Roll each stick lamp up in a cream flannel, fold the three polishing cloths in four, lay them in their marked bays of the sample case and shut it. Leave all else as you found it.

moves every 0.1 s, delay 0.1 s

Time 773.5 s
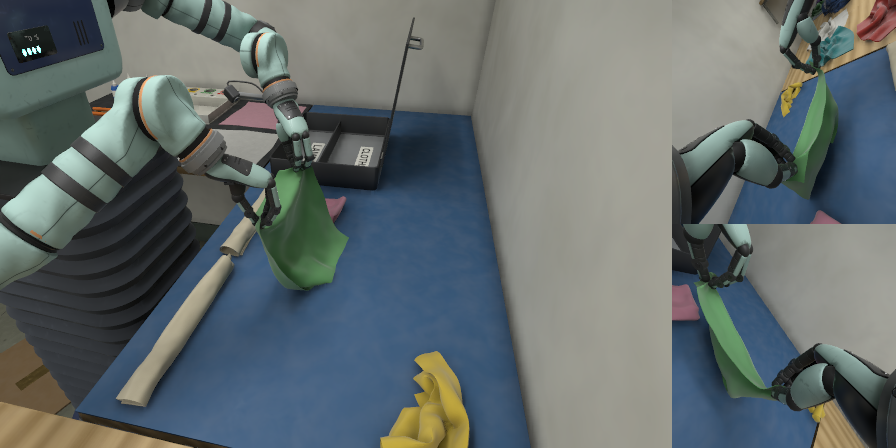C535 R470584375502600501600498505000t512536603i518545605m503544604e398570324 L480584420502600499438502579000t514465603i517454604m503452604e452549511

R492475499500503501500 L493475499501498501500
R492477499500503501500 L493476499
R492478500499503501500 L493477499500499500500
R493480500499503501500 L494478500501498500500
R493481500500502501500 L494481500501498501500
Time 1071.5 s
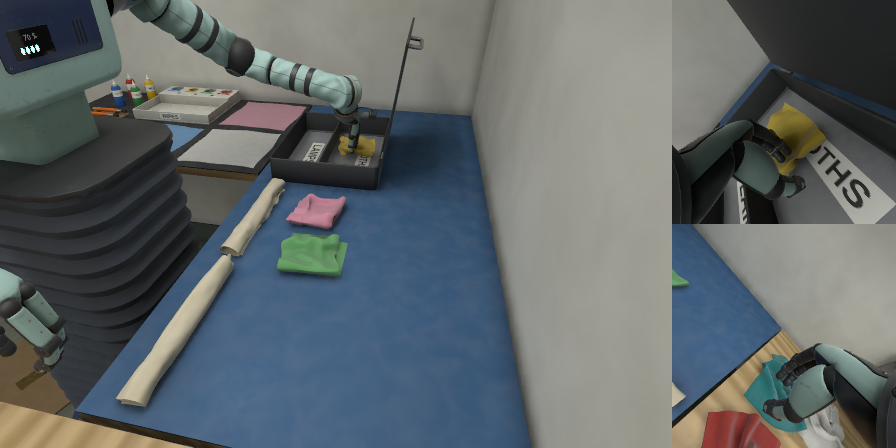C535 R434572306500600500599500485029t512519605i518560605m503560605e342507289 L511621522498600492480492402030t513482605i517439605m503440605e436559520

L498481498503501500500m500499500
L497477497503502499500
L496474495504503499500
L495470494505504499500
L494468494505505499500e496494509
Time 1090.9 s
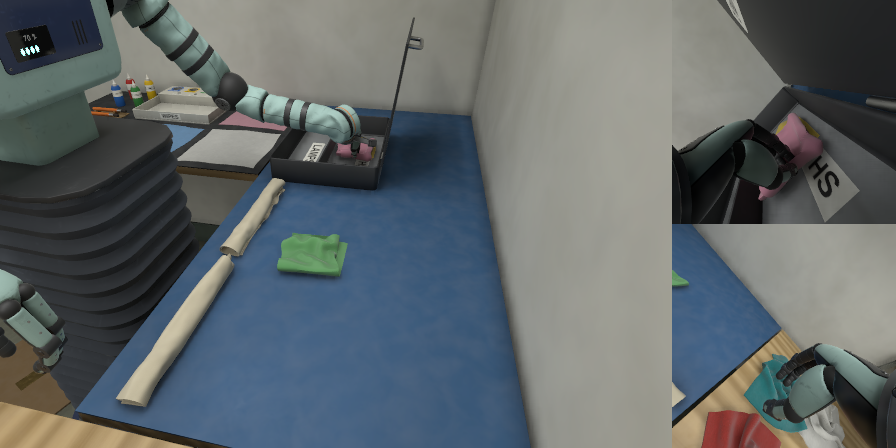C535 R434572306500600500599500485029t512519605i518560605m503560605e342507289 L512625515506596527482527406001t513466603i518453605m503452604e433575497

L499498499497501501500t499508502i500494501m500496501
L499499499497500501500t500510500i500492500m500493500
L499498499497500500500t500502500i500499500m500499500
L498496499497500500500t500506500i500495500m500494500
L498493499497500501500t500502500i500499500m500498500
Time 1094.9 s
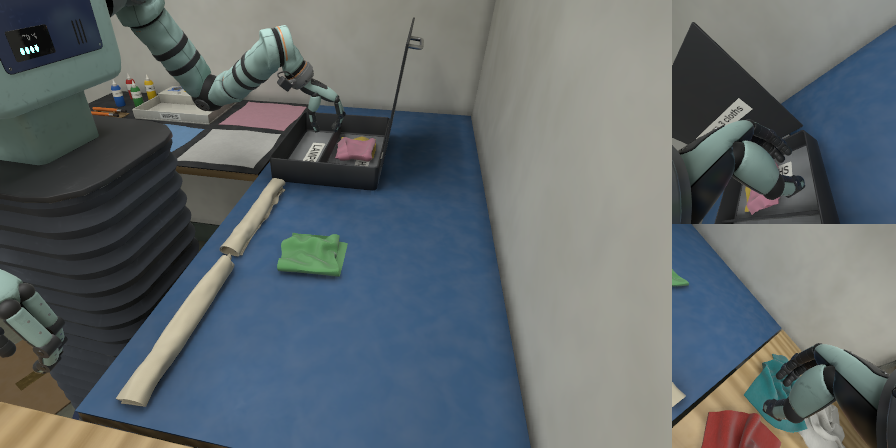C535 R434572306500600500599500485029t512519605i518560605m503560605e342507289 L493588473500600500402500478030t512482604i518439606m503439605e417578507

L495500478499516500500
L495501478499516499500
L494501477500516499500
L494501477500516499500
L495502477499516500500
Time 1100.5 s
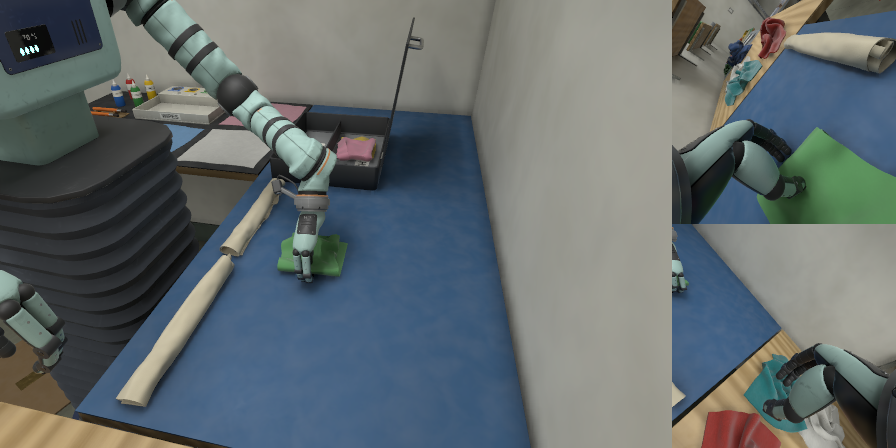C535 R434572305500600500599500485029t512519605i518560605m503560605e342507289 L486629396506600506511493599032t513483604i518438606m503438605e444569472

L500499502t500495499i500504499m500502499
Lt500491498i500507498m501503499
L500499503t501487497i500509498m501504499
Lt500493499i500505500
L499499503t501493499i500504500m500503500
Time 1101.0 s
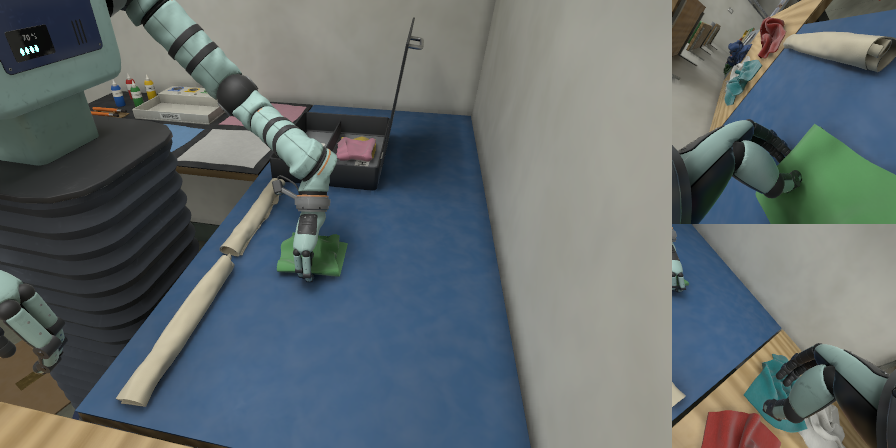C535 R434572305500600500599500485029t512519605i518560605m503560605e342507289 L486629396506600506511493599017t513473602i518446604m504441604e444569472

Lt499504502i500499501m500503501
L499499502t499504502i500500501
L500500502t499502502i500501501m500504501
L500500503t500502501i500499501m499500500
Lt500494499i500503499m500502499
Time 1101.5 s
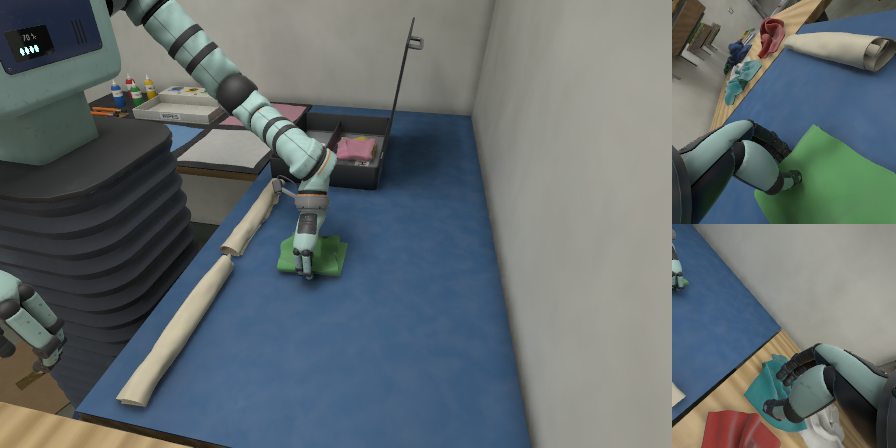C535 R434572305500600500599500485029t512519605i518560605m503560605e342507289 L486629397506600506511493599016t513474604i518447605m504446605e444569473

L500501504t501488497i500508498m500504499
Lt501486496i500510497m500505499
Lm500504499
L499499502m500503499
Li499507498m500503499
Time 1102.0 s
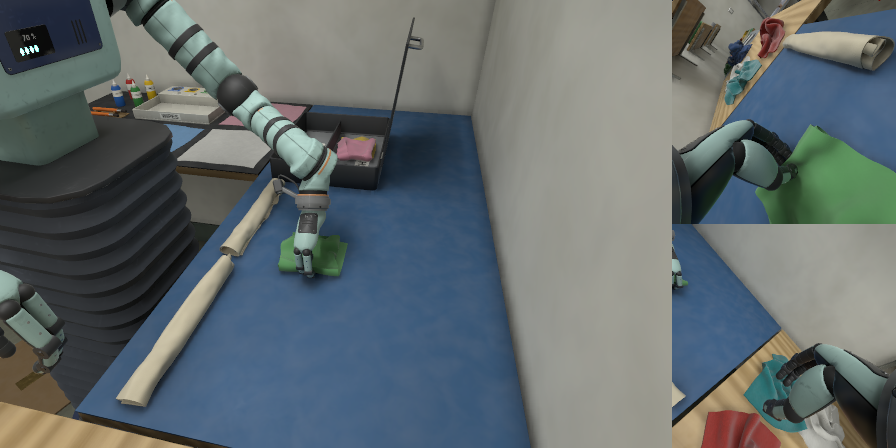C535 R434572305500600500599500485029t512519605i518560605m503560605e342507289 L486629397506600506511493599004t513466603i518451604m503449604e444569473

L499500501t501493498
hold
Lm500503499
Lt501492497i500507498
hold
L500498501
L500495504
L500491506
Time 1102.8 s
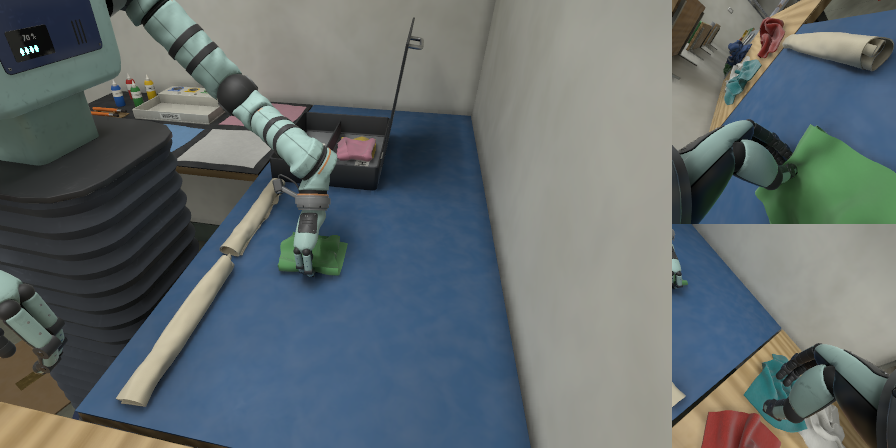C535 R434572305500600500599500485029t512519605i518560605m503560605e342507289 L486629397506600506511493599002t512466603i518452605m503451604e444569473

L500487507500500500500m500503499
L500484508501500500500
L500482508
L500482509501500500500
L500481510
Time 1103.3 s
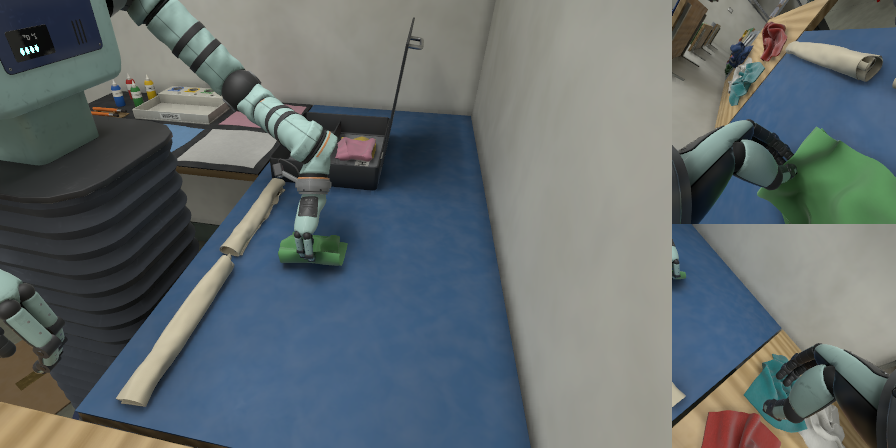C535 R434572305500600500599500485029t512519605i518560605m503560605e342507289 L487622401507600507511492599002t512466603i518452605m503451604e445568478

L501480510501499501500
L501479511501498501500
L500478513501497500500
L500475515501495501500t502492497
L500473517501493501500
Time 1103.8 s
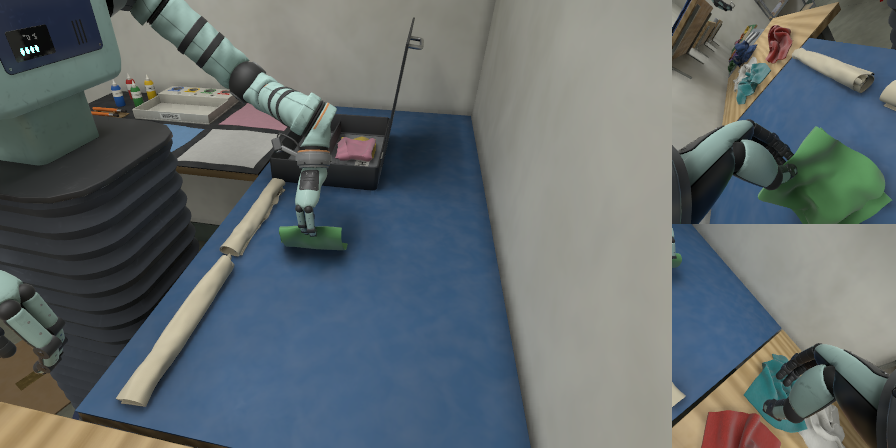C535 R434572305500600500599500485029t512519605i518560605m503560605e342507289 L487610407506599510506490599002t512466603i518452605m503451604e448566485

L500473517501491501500
L500473517501490501500
L500474516500491501500
L499476515500491501500
L499480513501492501500
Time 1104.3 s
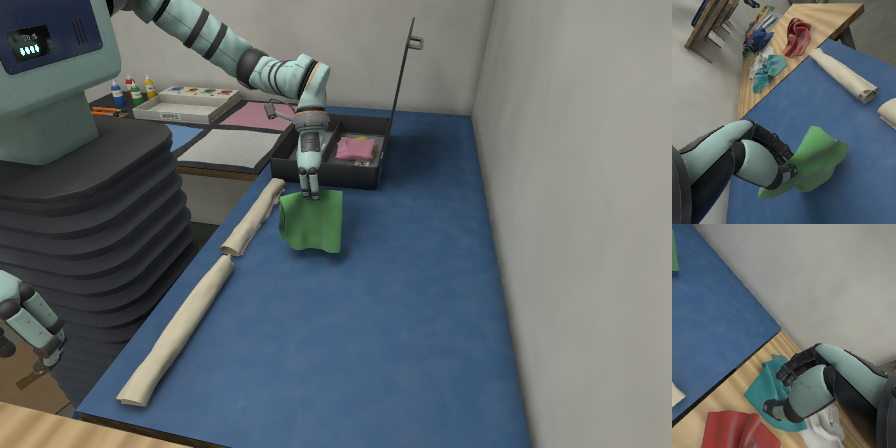C535 R434572305500600500599500485029t512519605i518560605m503560605e342507289 L487596416503599511490489599002t512466603i518452605m503451604e450561496

L500484511501494501500e501495507
L500490507
hold
hold
hold
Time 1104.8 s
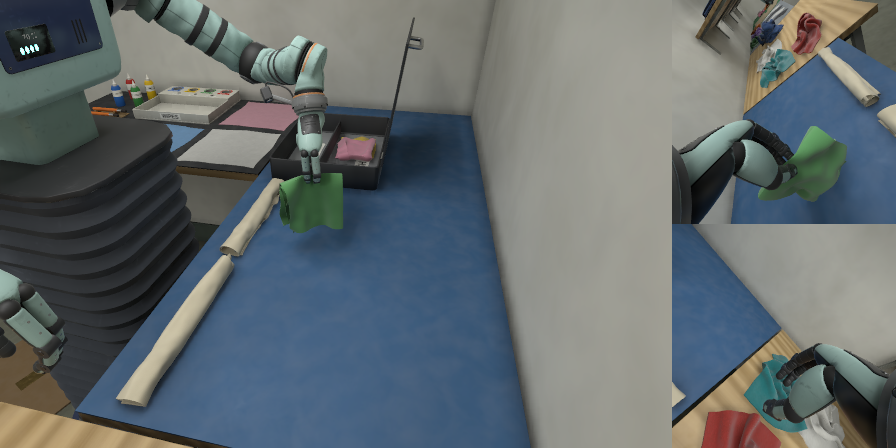C535 R434572305500600500599500485029t512519605i518560605m503560605e342507289 L487591420501599513482488598002t512466603i518452605m503451604e450558500

hold
R499498501
hold
hold
hold
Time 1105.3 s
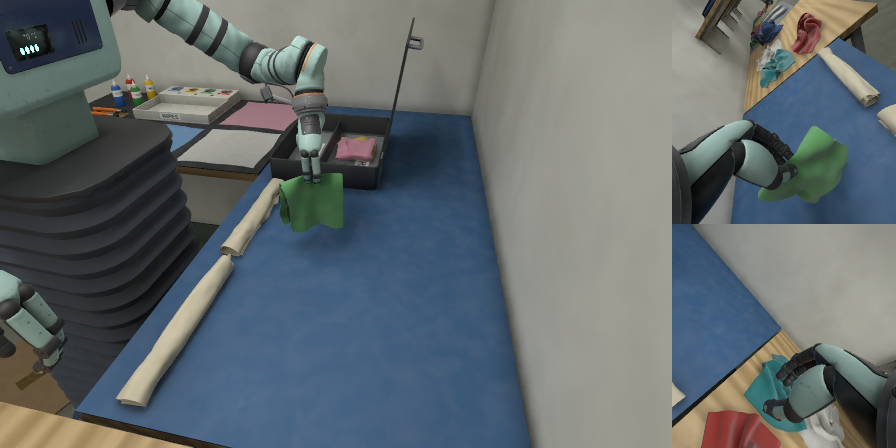C535 R434572305500600500599500485029t512519605i518560605m503560605e342507289 L487591420501599513483488598002t512466603i518452605m503451604e450558500

hold
hold
hold
hold
hold
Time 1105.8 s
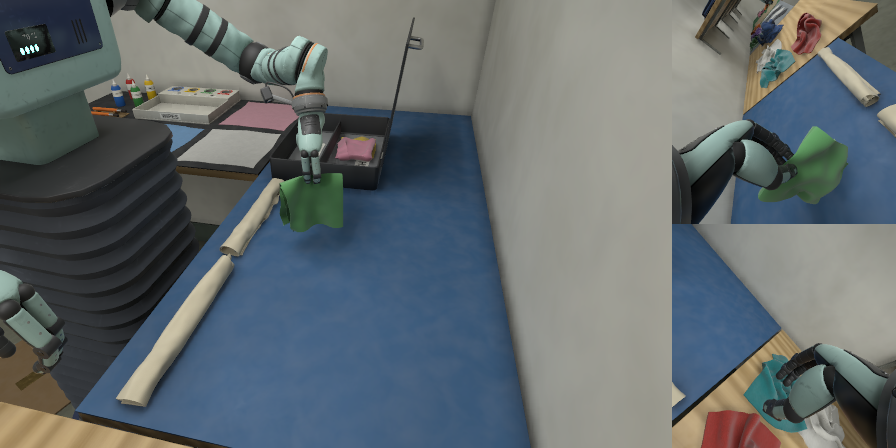C535 R434572305500600500599500485029t512519605i518560605m503560605e342507289 L487591420501599513483488598002t512466603i518452605m503451604e450558500

hold
hold
hold
hold
hold
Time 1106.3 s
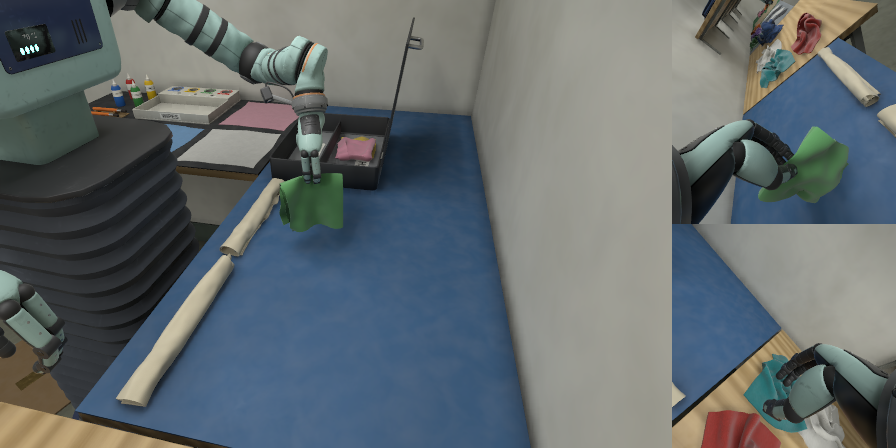C535 R434572305500600500599500485029t512519605i518560605m503560605e342507289 L487591420501599513483488598002t512466603i518452605m503451604e450558500

hold
hold
hold
hold
hold
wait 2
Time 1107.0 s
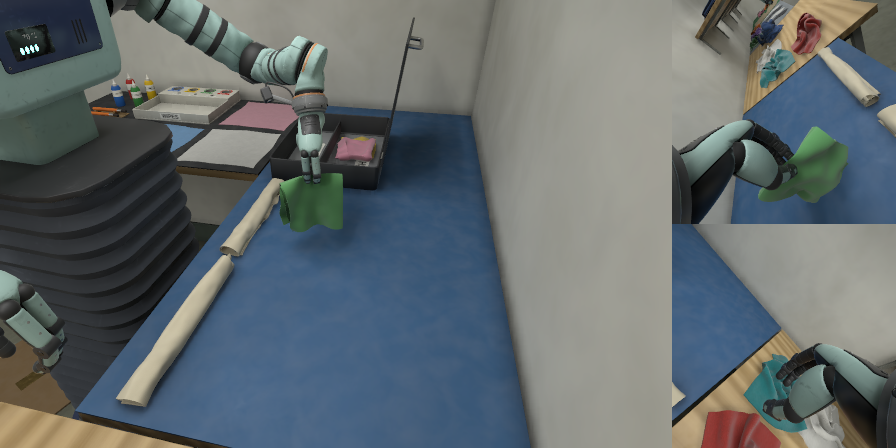C535 R434572305500600500599500485029t512519605i518560605m503560605e342507289 L487591420501599513483488598002t512466603i518452605m503451604e450558500

L499499501500499500500
L500497505500496500500
L500495509500492500500
L500494512499489500500
L500493514499488500500
L499492515500487501500
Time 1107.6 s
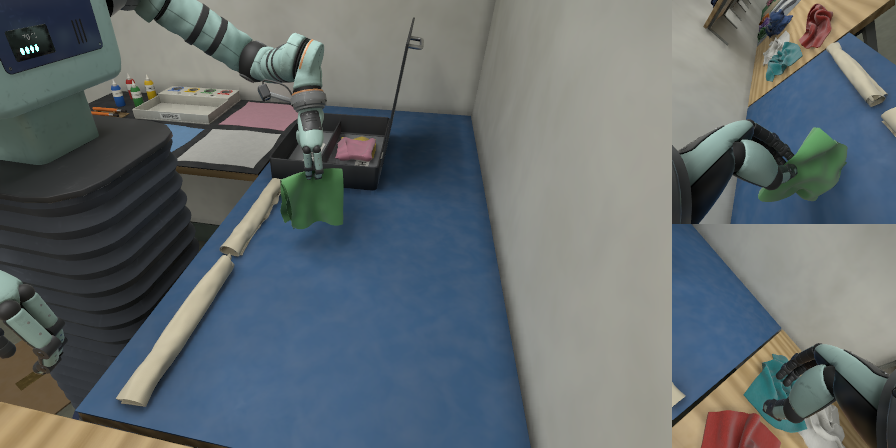C535 R434572305500600500599500485029t512519605i518560605m503560605e342507289 L487590423499599512472488595002t512466603i518452605m503451604e449558503

L499493517500486501500
L500492517500485501500
L501492518500484501500
L500492518500483500500
L500492518500483500500
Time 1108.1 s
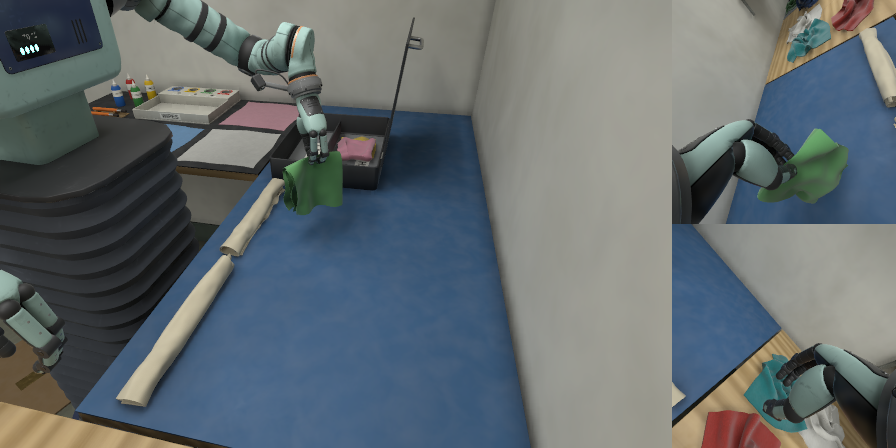C535 R434572305500600500599500485029t512519605i518560605m503560605e342507289 L488586431494599511447488584002t512466603i518452605m503451604e447556510

L501492519500483501500
L501492519500483501500e495498510
L501493519500483501500
L502494519500482501500
L502496518501483501500
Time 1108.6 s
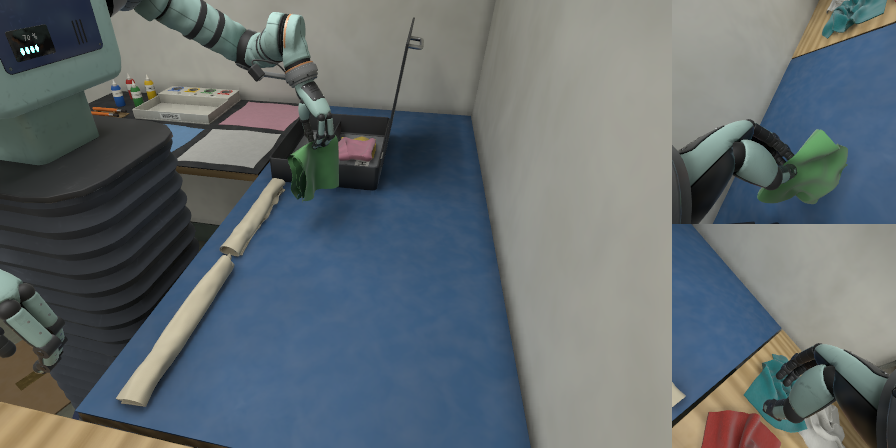C535 R434572305500600500599500485029t512519605i518560605m503560605e342507289 L488582441490599508423487562002t512466603i518452605m503451604e444554517

L502496517501484501500
L503497517500484500500
L504497517500484500500
L504497517500484501500
L504498517500483501500
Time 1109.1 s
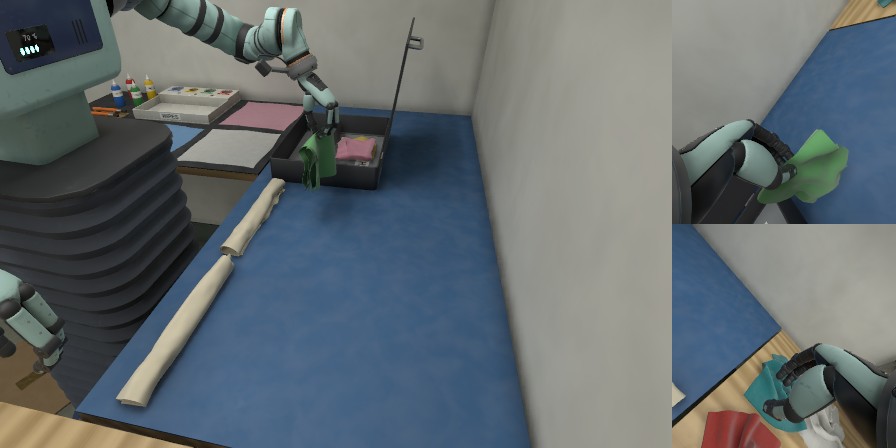C535 R434572305500600500599500485029t512519605i518560605m503560605e342507289 L490581450487599504407486534001t512466603i518452605m503451604e442552522

L504498517501483500500
L504498517501483500500
L504498517500483500500e498499503
L504497518500483501500
L504497517500484501500
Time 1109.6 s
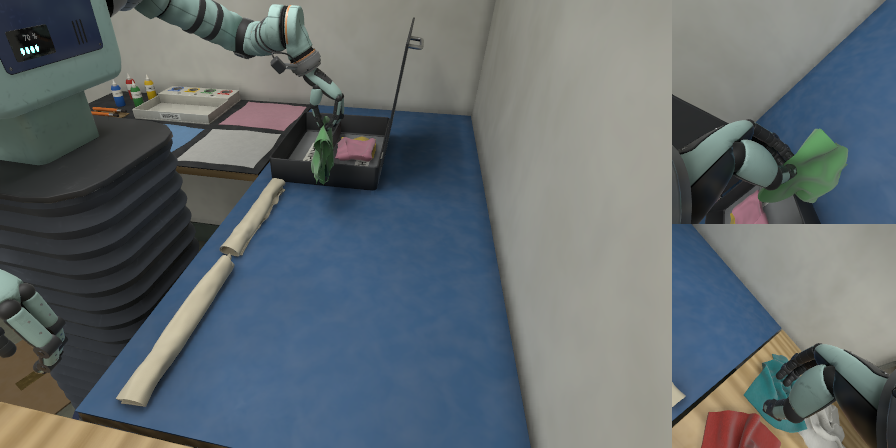C535 R434572305500600500599500485029t512519605i518560605m503560605e342507289 L493581459485599500401485502001t512466603i518452605m503451604e441550524

L505498517500484500500i499507498
L505498517500483500500
L504498516501483500500
L504498515501484501500t503491497i499507497
L504498515500485501500m500503499
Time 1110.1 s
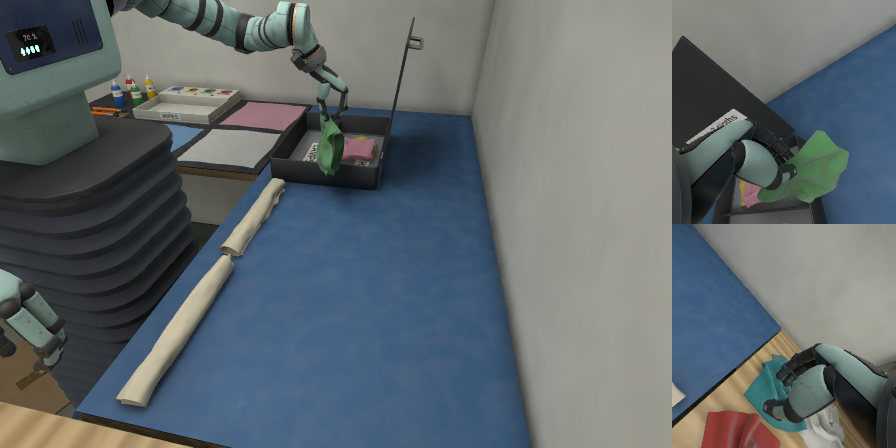C535 R434572306500600500599500485029t512519605i518560605m503560605e342507289 L496580468485599495406484471001t511466603i518453605m503451604e441547526

L504498515500485500500
L504498514500485500500t503491497
L504499513500485501500e502498499
L504500513500485501500
L504500513500484500500
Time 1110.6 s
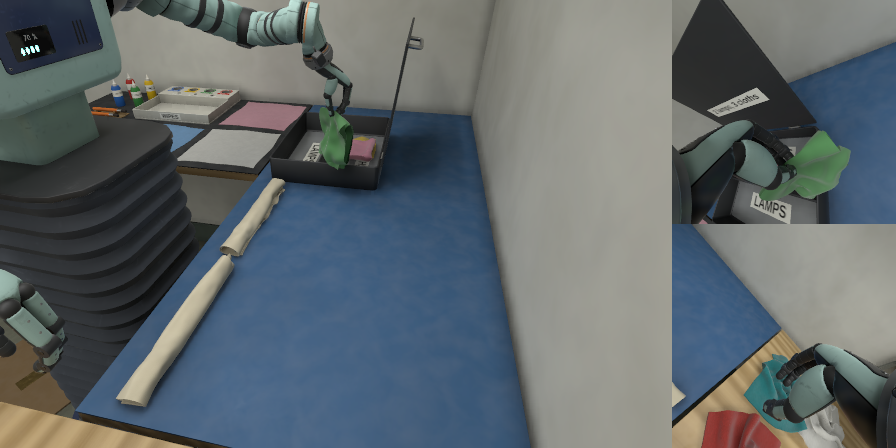C535 R434572306500600500599500485029t512519605i518560605m503560605e342507289 L498580476485598490419482445001t511466603i517453605m503451604e442544527

L504501513500484500500
L505502513499484501500
L505502513499484501500
L505502512499485500500
L505503511499485500500
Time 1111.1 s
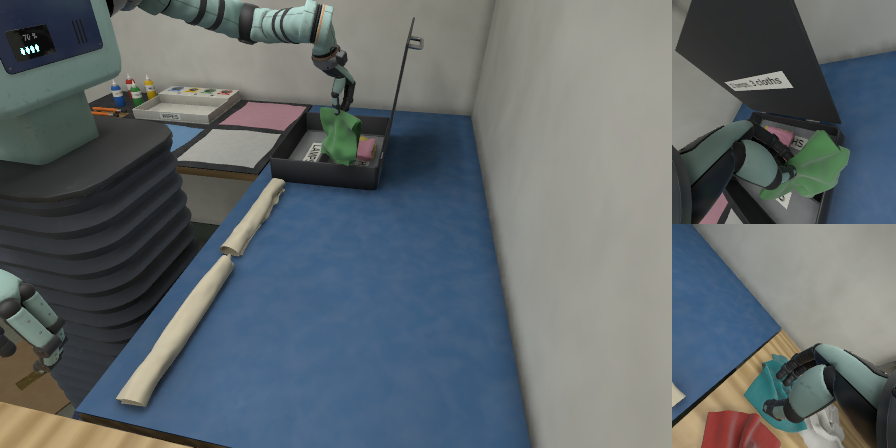C535 R434572306500600500599500485029t512519605i518560605m503560605e342507289 L501582482488598484440480423001t511466603i517453604m503451604e443541527

L505503511499485500500
L505503511499486501500
L504503510499487501500e502501497
L504503509499488500500
L503503508499489500500
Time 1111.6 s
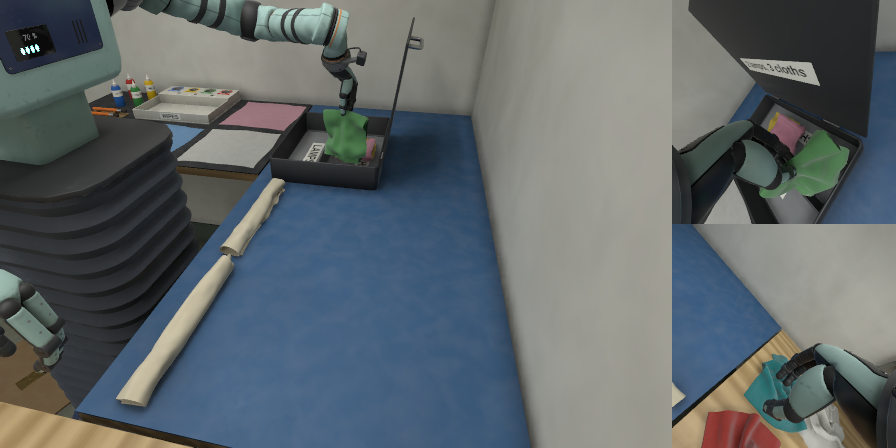C535 R434572306500600500599500485029t512519605i518560605m503560605e342507289 L505584488492597479463478410001t511466603i517453604m503451604e445540527

L503502508499490500500
L503501507500491500500
L502500505500493500500
L500499503500496500500
hold
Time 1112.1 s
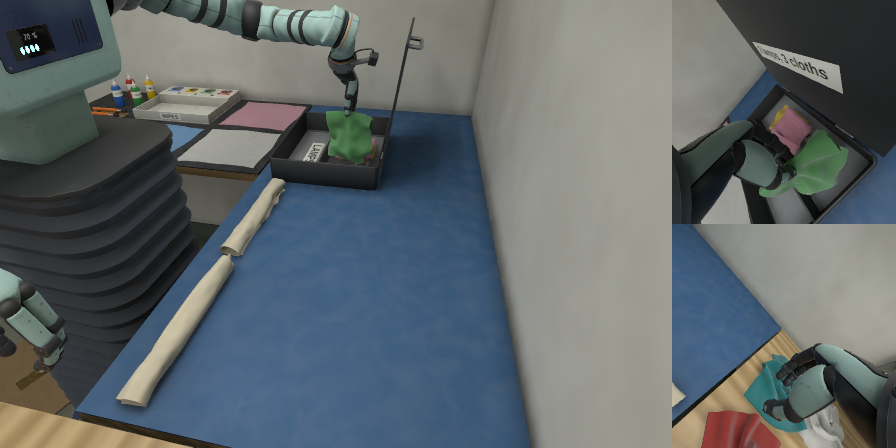C535 R434572306500600500599500485029t512519605i518560605m503560605e342507289 L507586492495597477480476405001t511466603i517453604m503451604e446539526

L499499501
hold
hold
hold
hold
